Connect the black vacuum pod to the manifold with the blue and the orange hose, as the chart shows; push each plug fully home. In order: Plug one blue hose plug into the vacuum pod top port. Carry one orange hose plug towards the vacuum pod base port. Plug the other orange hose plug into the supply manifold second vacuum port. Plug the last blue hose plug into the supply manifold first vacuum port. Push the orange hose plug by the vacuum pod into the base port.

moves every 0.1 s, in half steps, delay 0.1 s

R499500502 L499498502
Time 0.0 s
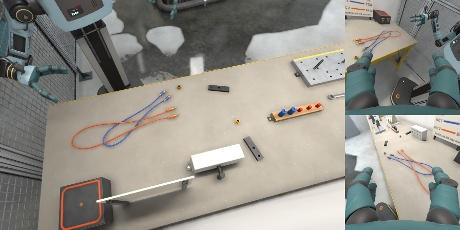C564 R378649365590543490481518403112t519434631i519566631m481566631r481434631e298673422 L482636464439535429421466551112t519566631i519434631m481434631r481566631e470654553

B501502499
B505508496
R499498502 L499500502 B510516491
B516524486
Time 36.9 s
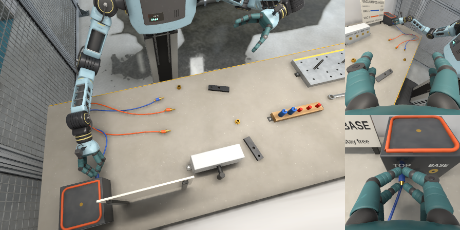C564 R412689285518557420403500477003t519489630i519509630m481510629r481488629e394663405 L573637411417535456445466576112t519566631i519434631m481434631r481566631e594654498

R538428586503474504500m500505501r500496501e450496548
R563442590504452505500e450486539
R585462586505434507500i500501500e459480526
R602478581505426507500e471480512
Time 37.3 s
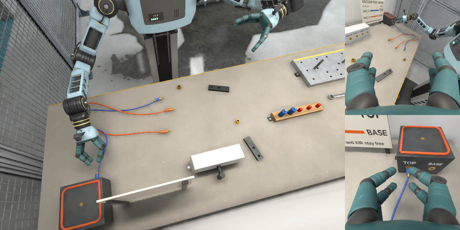C564 R417679297525558422405499468023t519480631i519519631m481521631r481480631e387663412 L573636411417535456445466576112t519566631i519434631m481434631r481566631e594654498

R611490577505422507500e485484499
R614496575506420506500e498490487
R616498576506420506500e510494476
R616498576506420506500
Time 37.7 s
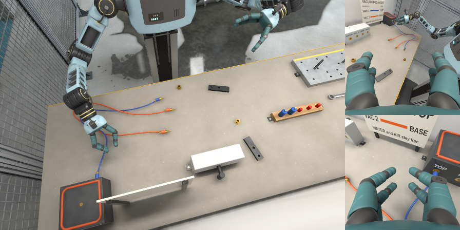C564 R433677309549562438424496435024t519480631i519520631m481520631r481480631e383661414 L573636411417535456445466576112t519566631i519434631m481434631r481566631e594654498

R619498575506420506500
R619498575505420507500
R618500572505420507500
R618506572505420507500
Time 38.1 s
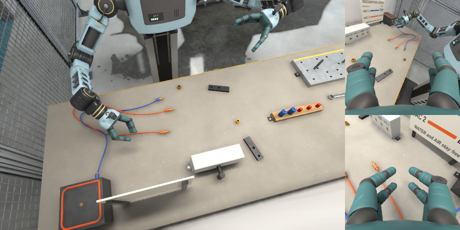C564 R451677320567565464455496411024t519480631i519520631m481520631r481480631e386660409 L573636411417535456445466576112t519566631i519434631m481434631r481566631e594654498

R614520567506420506500
R607538559506424506500
R591556546506436506500
R571568533504450505500e570510467
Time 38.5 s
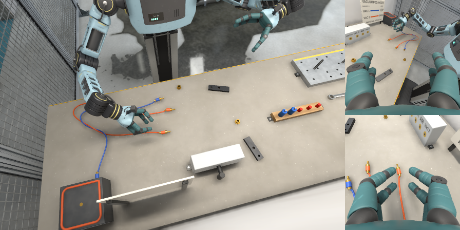C564 R468680331573569495495498400024t519480631i519520631m481520631r481480631e395660401 L573636411417535456445466576112t519566631i519434631m481434631r481566631e594654498

R550570522e554514484
R533564515
R518544509
hold
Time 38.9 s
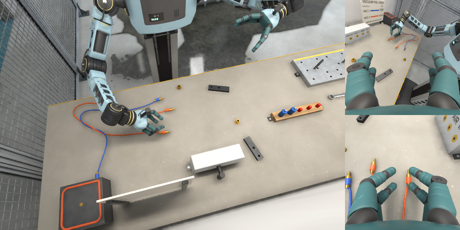C564 R478690335571570512516500401024t519480631i519520631m481520631r481480631e404661397 L573637411417535456445466576112t519566631i519434631m481434631r481566631e594654498

hold
hold
R499500502
hold
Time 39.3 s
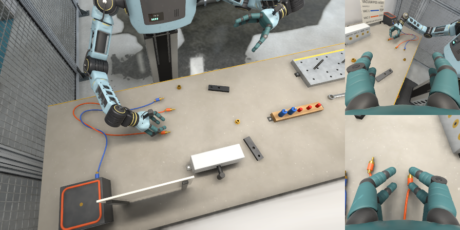C564 R479693336570570512517500401024t519480631i519520631m481520631r481480631e405662397 L573637411417535456445466576112t519566631i519434631m481434631r481566631e594654498

hold
hold
hold
hold
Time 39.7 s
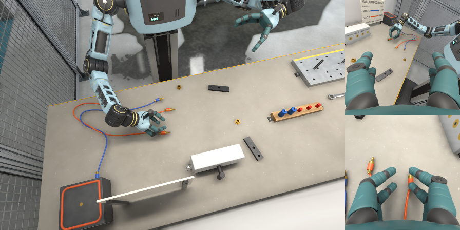C564 R479693336570570512517500401024t519480631i519520631m481520631r481480631e405662397 L573637411417535456445466576112t519566631i519434631m481434631r481566631e594654498

hold
hold
hold
hold
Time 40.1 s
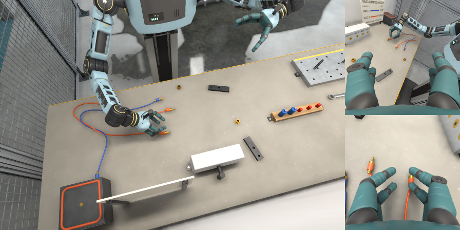C564 R479693336570570512517500401024t519480631i519520631m481520631r481480631e405662397 L573637411417535456445466576112t519566631i519434631m481434631r481566631e594654498

hold
hold
hold
hold
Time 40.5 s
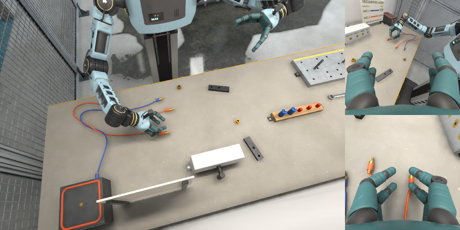C564 R479693336570570512517500401024t519480631i519520631m481520631r481480631e405662397 L573637411417535456445466576112t519566631i519434631m481434631r481566631e594654498

hold
hold
hold
hold
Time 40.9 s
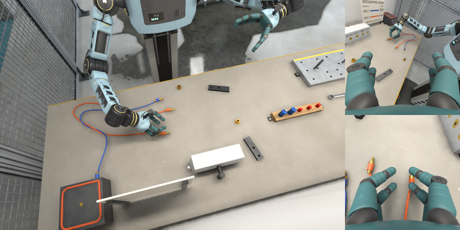C564 R479693336570570512517500401024t519480631i519520631m481520631r481480631e405662397 L573637411417535456445466576112t519566631i519434631m481434631r481566631e594654498

hold
hold
hold
hold
